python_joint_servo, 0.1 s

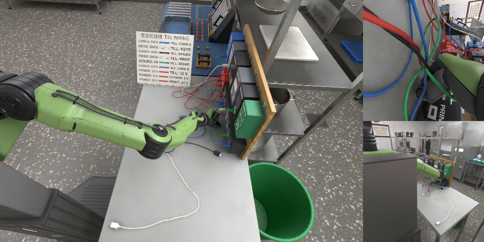R joints -20 63 62 -15 20, 338 -752 841, -4 -76 -65, 100 -1 -4, 9, tips 15 29 125, 15 63 126, 6 43 74, -10 40 66. Torso joints 747. Base. Camera -253 -553 1628, 61 -1 -79, 2 -100 2
arm.servo_j([-0.354, 1.096, 1.084, -0.270, 0.354])
arm.gripper.move(0.009)
arm.move_thumb(0.015, 0.029, 0.125)
arm.move_index(0.015, 0.063, 0.126)
arm.move_middle(0.006, 0.043, 0.074)
arm.move_ring(-0.010, 0.040, 0.066)
torso.move(0.747)
base.move(0.000, 0.000, 0.000)

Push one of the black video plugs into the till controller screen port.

arm.gripper.move(0.000)
arm.move_thumb(0.015, 0.036, 0.123)
arm.move_index(0.016, 0.055, 0.124)
arm.move_middle(0.006, 0.043, 0.072)
arm.move_ring(-0.010, 0.040, 0.064)
